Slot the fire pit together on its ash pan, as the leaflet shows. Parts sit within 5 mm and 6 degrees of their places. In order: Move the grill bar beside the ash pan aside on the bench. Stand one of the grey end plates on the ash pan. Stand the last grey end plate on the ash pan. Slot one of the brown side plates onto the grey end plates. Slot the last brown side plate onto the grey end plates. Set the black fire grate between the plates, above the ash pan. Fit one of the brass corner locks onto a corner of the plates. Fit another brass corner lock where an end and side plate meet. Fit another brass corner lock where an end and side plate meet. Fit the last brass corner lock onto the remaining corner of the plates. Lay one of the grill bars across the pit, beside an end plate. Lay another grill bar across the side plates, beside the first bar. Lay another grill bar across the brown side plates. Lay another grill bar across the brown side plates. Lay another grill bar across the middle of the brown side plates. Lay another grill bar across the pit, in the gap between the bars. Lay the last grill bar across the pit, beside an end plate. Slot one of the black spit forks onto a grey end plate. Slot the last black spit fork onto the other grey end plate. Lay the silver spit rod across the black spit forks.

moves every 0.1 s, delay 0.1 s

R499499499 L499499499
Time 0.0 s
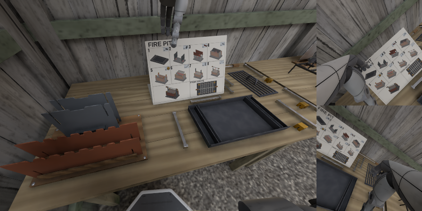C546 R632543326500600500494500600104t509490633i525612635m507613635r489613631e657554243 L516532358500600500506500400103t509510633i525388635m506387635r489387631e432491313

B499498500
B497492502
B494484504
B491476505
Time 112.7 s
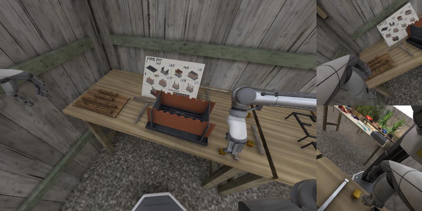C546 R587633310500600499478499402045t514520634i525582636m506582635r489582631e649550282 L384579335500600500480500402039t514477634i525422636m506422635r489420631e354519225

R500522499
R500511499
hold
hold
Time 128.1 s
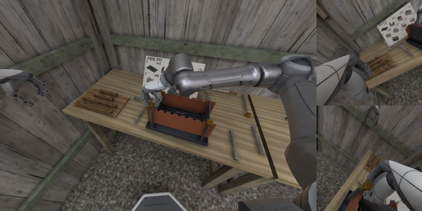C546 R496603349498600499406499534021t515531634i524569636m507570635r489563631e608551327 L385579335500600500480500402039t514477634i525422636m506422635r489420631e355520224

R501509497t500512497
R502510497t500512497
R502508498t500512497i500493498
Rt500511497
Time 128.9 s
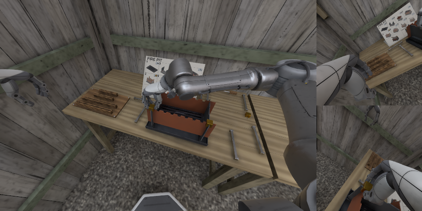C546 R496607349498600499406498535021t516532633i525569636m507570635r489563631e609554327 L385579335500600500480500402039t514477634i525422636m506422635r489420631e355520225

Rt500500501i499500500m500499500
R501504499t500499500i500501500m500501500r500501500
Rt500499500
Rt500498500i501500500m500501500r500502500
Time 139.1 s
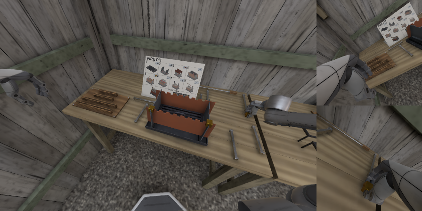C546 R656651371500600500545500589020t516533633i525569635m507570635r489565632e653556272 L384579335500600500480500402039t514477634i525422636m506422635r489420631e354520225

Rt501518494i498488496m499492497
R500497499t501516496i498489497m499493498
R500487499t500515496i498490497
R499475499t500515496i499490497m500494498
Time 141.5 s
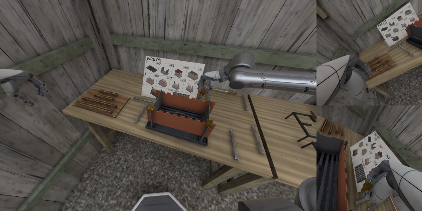C546 R567607379500600500447500585022t515531634i525569635m507570635r489564632e642544294 L384579335500600500480500402039t514477634i525422636m506422635r489420631e354520225

R446486503500482500500t499513496e472497535
R446486503500482500500t499514496i499492498m500494498
R445487503500482501500t500515496
R446486503500482501500t500516495i499491497r500499500
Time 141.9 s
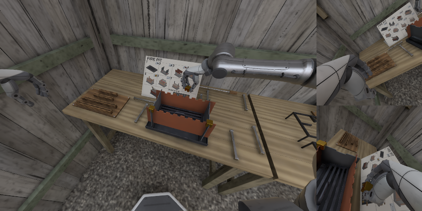C546 R544601381500600500426500568021t515532634i525569635m506570635r489564632e631543308 L384579335500600500480500402039t514477634i525422636m506422635r489420631e354520224

R447486503500482500500t500515496m499493498
R447488503501482500500t499515496
R451497503501484501500t499515496e461504527
R459507502500487501500t500515496i498492498m500494498e465507522
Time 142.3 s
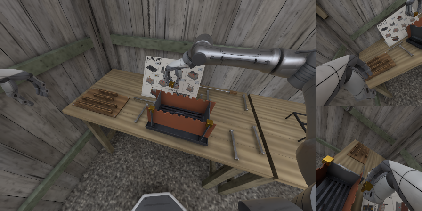C546 R520596383500600499411500545021t515532634i526568635m506569635r489564632e615543322 L384579334500600500480500402039t514477634i525422636m506422635r489420631e354520224

R476515501500492501500t500515496
R491519499t499514496i499492498
R500513499501499500500t499514496
Rt499513497i499492498m500495498
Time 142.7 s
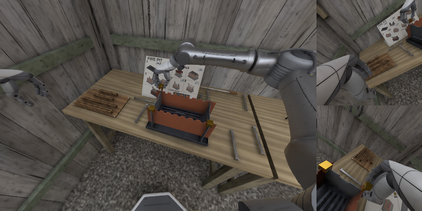C546 R508602384500600499406500533021t515532634i525569635m506569635r489564632e606547328 L385579334500600500480500402039t514477634i525422636m506422635r489420631e355520224

Rt499513497i499493498
Rt499512497
Rt499512497
Rt499511497i499494498
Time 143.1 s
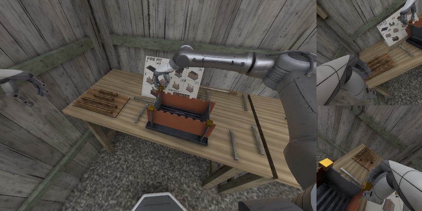C546 R508603384500600500405500532021t515531634i525568635m507569635r489564632e606548328 L385579334500600500480500402039t514477634i525422636m506422635r489420631e355520224

R503499498t499510497
Rt499510497m500496498
Rt499510498i500495499
Rt499512497i500494499
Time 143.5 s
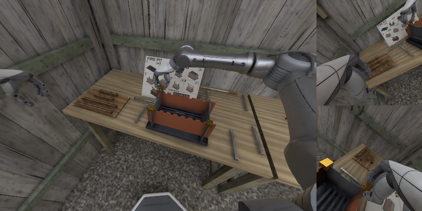C546 R509603384500600500405500533022t515531634i525568635m507569635r489564632e606548328 L385579334500600500480500402039t514477634i525422636m506422635r489420631e355520224

Rt499514496i499493498m499495498
Rt499513497
R501500499500501500500t499511497i499494498m499495499
R501503498499502500500t499511497m500495499
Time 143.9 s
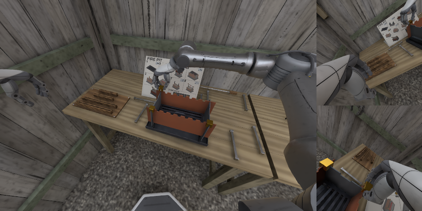C546 R509603384500600500405500533021t515531634i525569635m506570635r489564632e606548328 L385579334500600500480500402039t514477634i525422636m506422635r489420631e355520224

R500507498499502500500t499511497
R500510499t499511497
R501508499t498510497
Rt498510497i499495498m500496498
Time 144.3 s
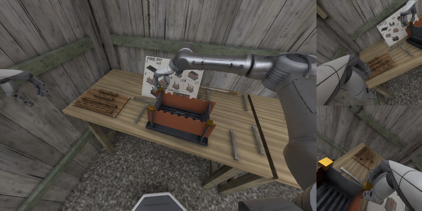C546 R508606384500600499406500535022t515531634i525569635m506569636r489564632e606550328 L385579334500600500480500402039t514477634i525422636m506422635r489420631e355520224

Rt498509497
R501502499t498511497i499494498m500495498
Rt499514496i499492498
Rt499507498i500496499m500497499
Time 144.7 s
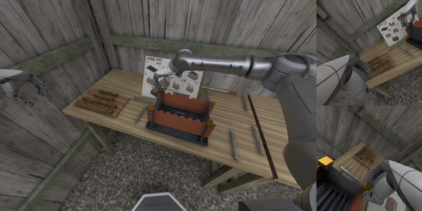C546 R508607384500600499406501535022t515531634i525569635m507569635r489564632e605550329 L385579335500600500480500402039t514477634i525422636m506422635r489420631e355520224

Rt500500501i500501500m499500500
Rt500499500m500501500r500501500
Ri500501500m500501500
Rt500499500i500501500m500501500r500502500
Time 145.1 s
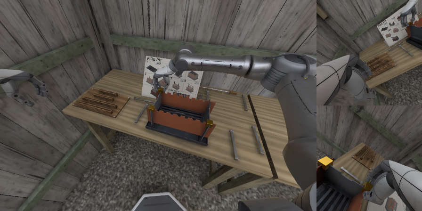C546 R508607384500600499406501535024t515531634i525570635m506571636r489564632e605550329 L385579335500600500480500402039t514477634i525422636m506422635r489420631e355520224

Rt500498500i500501500m500501500r500502500
Rt499494500i500505500m500505500r500505500
Rt498489500i500508500m500508500r500510500
Rt498488501r500513500
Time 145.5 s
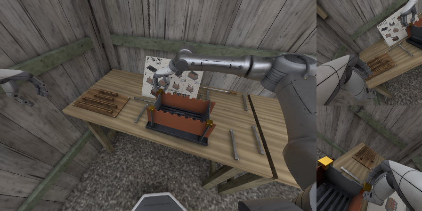C546 R508607384500600499406501535027t515530633i525572635m506573636r489567632e605550329 L385579335500600500480500402039t514477634i525422636m506422635r489420631e355520224

Rt499494501r500510500
Rt500500501
Rt500503500
hold
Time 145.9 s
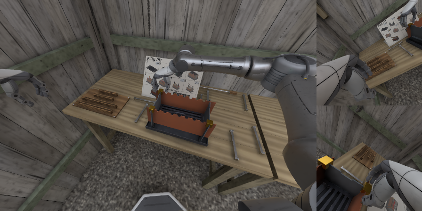C546 R508607384500600499406500535043t514520634i525579635m506579636r489580632e606551328 L385579334500600500480500402039t514477634i525422636m506422635r489420631e355520224

hold
R502494499
R502486499
R501478498
R500472498
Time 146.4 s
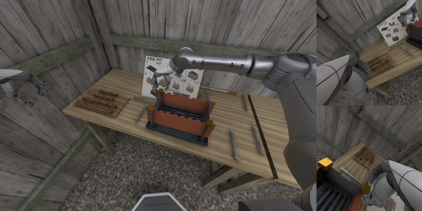C546 R508604384500600499406500535041t514522634i525579635m506580636r489580632e606549328 L385579334500600500480500402039t514477634i525422636m506422635r489420631e355520224

R501472499
R501477499e499486499
R501484499
hold
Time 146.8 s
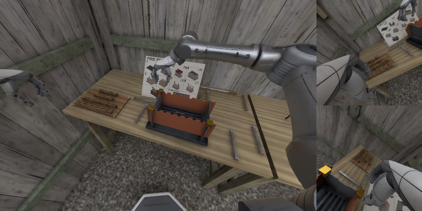C546 R508593384500600499406500535041t514522634i525579635m506580636r489580632e606543328 L385579334500600500480500402039t514477634i525422636m506422635r489420631e355520224

hold
hold
R501499499 B500498504
B501490514
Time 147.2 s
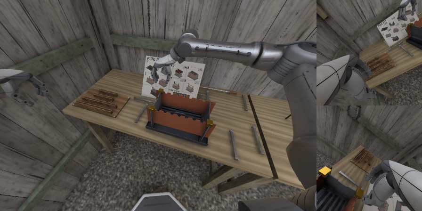C546 R508593384500600499406500535041t514522634i525579635m506580636r489580632e606542328 L385579334500600500480500402039t514477634i525422636m506422635r489420631e355520224

B503479529
B505468543
B507460555
B508453564
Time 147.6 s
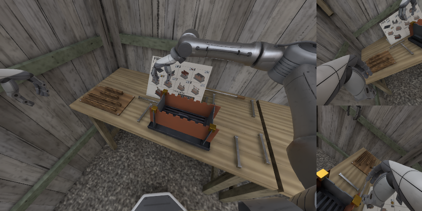C546 R509592384500600499406501535041t514522634i525579635m506580636r489580632e607542326 L385579335500600500480500402039t514477634i525422636m506422635r489420631e354520227

B509449571
B510447574
B510449572
B509452567
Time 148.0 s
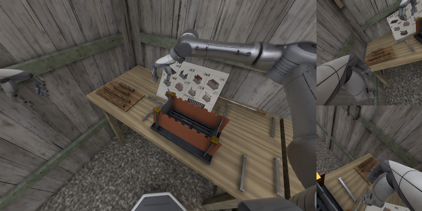C546 R508592384500600499406500535041t514522634i525579635m506580636r489580632e606542325 L385579335500600500480500402039t514477634i525422636m506422635r489420631e352520228

B507458559
B506466548
B504475535
B502486520
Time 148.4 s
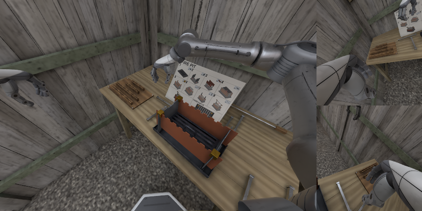C546 R508593384500600499406500535041t514522634i525579635m506580636r489580632e604542327 L384578334500600500480500402039t514477634i525422636m506422635r489420631e352520226

hold
hold
hold
hold
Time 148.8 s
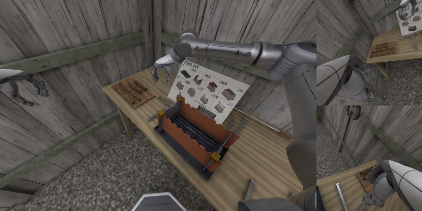C546 R508592384500600499406500535041t514522634i525579635m506580636r489580632e606542328 L385579334500600500480500402039t514477634i525422636m506422635r489420631e355520224

hold
hold
R502499499
hold
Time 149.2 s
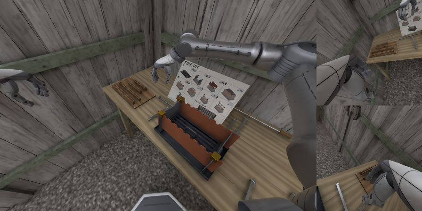C546 R508593384500600499406500535041t514522634i525579635m506580636r489580632e605542328 L385579334500600500480500402039t514477634i525422636m506422635r489420631e354520224

hold
R512499494500502500500t500498500i500503500m500502500r500502500
R524498489500504501500
R537498484499505502500
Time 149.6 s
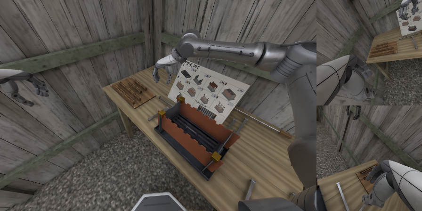C546 R512592382500600499407501537043t514521634i525581635m506581636r489581632e608542327 L385579334501600500480500402039t514477634i525422636m506422635r489420631e355520224

R545497481499506502500
R550498479499507502500
R552497477499508501500e541492463 L501499499
R552497477498508501500e538488460
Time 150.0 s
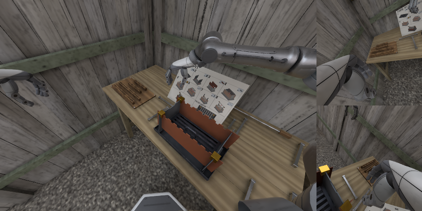C546 R530592375497600498411498545045t514520634i525582635m506581636r489582632e623541315 L384579334500600500480500402039t514477634i525422636m506422635r489420631e354520224

R552498477498508502500
R552498478499508502500
R553497478499508502500
R553497477498508501500
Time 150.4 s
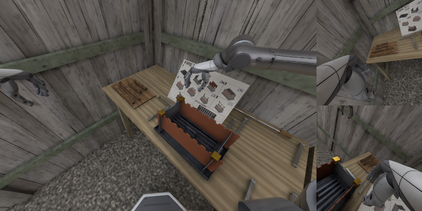C546 R552590365494600498417496556045t514520634i525582635m506581636r489582632e640536296 L385578335500600500480500402039t514477634i525422636m506422635r489420631e354520224

R553498477498508501500
R552498478499508502500
R552497478499508502500
R552497478499508501500
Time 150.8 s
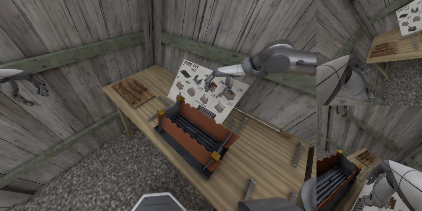C546 R574590356490600498425494566045t514520634i525582635m506581636r489582632e649531274 L385578335500600500480500402039t514477634i525422636m506422635r489420631e354520225

R552498478499508501500
R552499480500507501500
R553501483500507500500
R554505488501507499500
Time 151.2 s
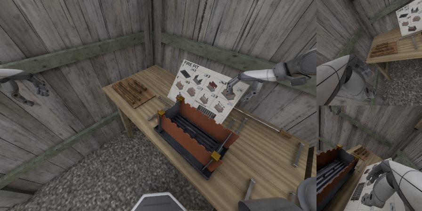C546 R596589347488599499433493574045t514520634i525582635m506581636r489582632e652523253 L384578335500600500480500402039t514477634i525422636m506422635r489420631e354520225

R553509494502505498500
R553513500503504496500
R551516506504503494500
R548518510505503493500
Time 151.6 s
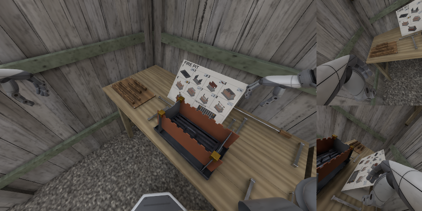C546 R619594346492600504438492578046t514520634i525582635m506581636r489582632e651520243 L384578335500600500480500402039t514477634i525422636m506422635r489420631e354520225

R545520512505502493500
R544520513505501493500
R542521515505501493500
R532525521506498492500
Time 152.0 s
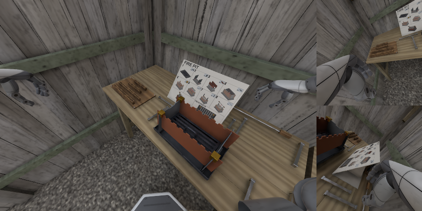C546 R639602351501599511440492579046t514520634i525582635m506581636r489582632e651522246 L384578335500600500480500402039t514477634i525422636m506422635r489420631e354520225

R519528527507494492500
R502526529506491494500
R488522528506490496500e500517532
R481518525505489497500
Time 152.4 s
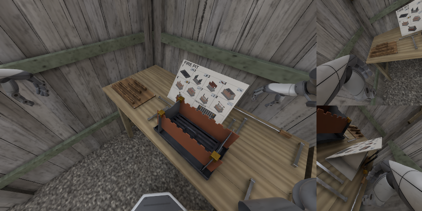C546 R645614363508598520432491572046t514520634i525582635m506581636r489582632e652529257 L384578335500600500480500402039t514477634i525422636m506422635r489420631e354520225

R480516523505490497500
R481516521504491498500
R482516521504491498500
R484514519504491499500
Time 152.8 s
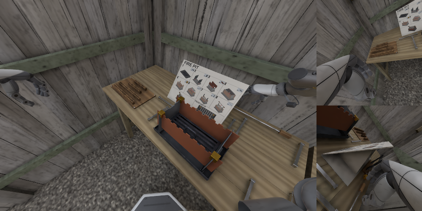C546 R637622374508596527421489561046t514520634i525582635m506581636r489582632e652535268 L384579335500600500480500402039t514477634i525422636m506422635r489420631e354520225

R487511515503493499500
R492506508502496499500
hold
hold
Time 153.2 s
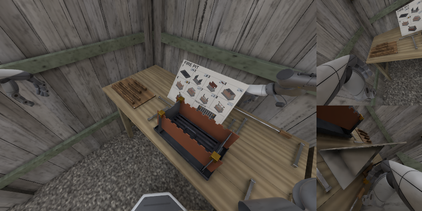C546 R633626379507595531416489553046t514520634i525582635m506581636r489582632e651541275 L384579335500600500480500402039t514477634i525422636m506422635r489420631e354520224

hold
hold
hold
hold
R499499499
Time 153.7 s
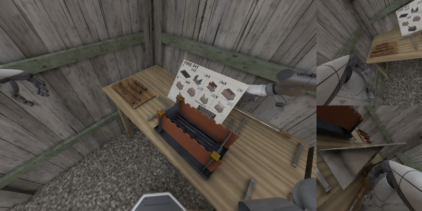C546 R633626379507595531416489553046t514520634i525582635m506581636r489582632e651541275 L384579335500600500480500402039t514477634i525422636m506422635r489420631e354520225

hold
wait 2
R496504507501500502500t501504500i500497500m500496499r500496500
R491509515501500504500t501505500i500495500m500495499r500495500
R489512521501501504500m500496500e492515524
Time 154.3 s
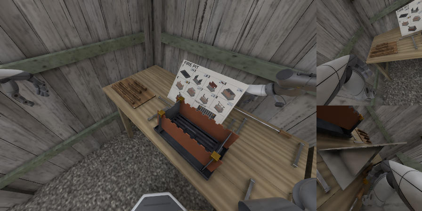C546 R632627381506595532416487553044t514521634i525581635m506581636r489581632e650542276 L384579335500600500480500402039t514477634i525422636m506422635r489420631e354520225

R488514523501501504500t500506499m500499500e491518524
R487514524502501505500t500501500e490521524
R487515523502500505500e489525523
R487514523502500504500e489530520 Le499503502
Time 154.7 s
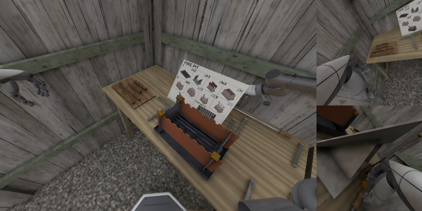C546 R627633391499594533418481554034t515527634i525577635m506577635r489577632e647550285 L384579335500600500480500402039t514477634i525422636m506422635r489420631e354520225

R487514523502501504500t500499500e488531520
R487514524502501505500e485531521
R487513523502500505500e484533518
R489512520502500504500
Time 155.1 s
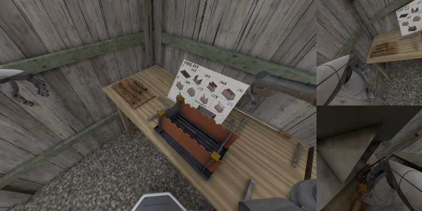C546 R621639402493593535420474554036t514525634i525577635m506577635r489577632e642562294 L384579335500600500480500402039t514477634i525422636m506422635r489420631e354520225

R492510515502501503500
R495504508
hold
hold
